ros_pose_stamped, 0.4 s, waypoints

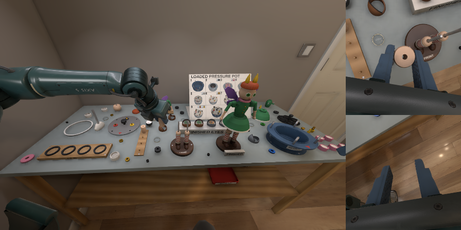R 435 -421 941, 31 1 -95, 1 -100 -1, 35. L 482 151 929, 49 -13 -86, -25 -97 0, 27. Base. Camera 116 20 1200, 82 19 -54, 22 -97 0
right_pose: {position: {x: 0.4351, y: -0.4211, z: 0.9406}, orientation: {x: -0.988, y: -0.003, z: -0.156, w: 0.005}}
right_gripper: {position: 0.0352}
left_pose: {position: {x: 0.4819, y: 0.1513, z: 0.9291}, orientation: {x: 0.957, y: -0.123, z: 0.261, w: 0.035}}
left_gripper: {position: 0.0274}
base: {forward: 0.0000, left: 0.0000, turn_left: 0.000}

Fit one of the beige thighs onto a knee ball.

right_pose: {position: {x: 0.4351, y: -0.4212, z: 0.9404}, orientation: {x: -0.988, y: -0.003, z: -0.156, w: 0.005}}
left_pose: {position: {x: 0.4646, y: 0.0973, z: 0.9661}, orientation: {x: 0.957, y: -0.124, z: 0.261, w: 0.036}}
left_gripper: {position: 0.0009}
